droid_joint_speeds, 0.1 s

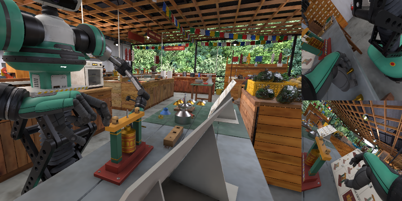R joints -6 51 1 107 110 -42 -64, 466 -240 198, 38 45 -81, 52 62 59, 50, tips 15 14 124, 23 79 125, 6 79 125, -10 40 66, -21 39 59. L joints 12 66 -49 106 95 -49 -79, 289 218 -5, 1 -1 -100, 4 100 -1, 11, tips 18 -28 106, 18 -65 107, 6 -44 74, -10 -40 66, -21 -39 60. Torso joints 355. Base. Camera 730 -495 336, -41 89 -19, 91 42 1

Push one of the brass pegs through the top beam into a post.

[0.01, 0.00, -0.01, -0.01, 0.00, 0.00, 0.00, 0.48, 0.000, 0.000, 0.000, 0.000, 0.000, 0.000, 0.000, 0.000, 0.000, 0.000, 0.000, 0.000, 0.000, 0.000, 0.000, 0.02, 0.10, 0.04, 0.15, 0.02, -0.03, 0.11, 0.88, 0.000, 0.000, 0.000, 0.000, 0.000, 0.000, 0.000, 0.000, 0.000, 0.000, 0.000, 0.000, 0.000, 0.000, 0.000, 0.000, 0.000, 0.000, 0.00]
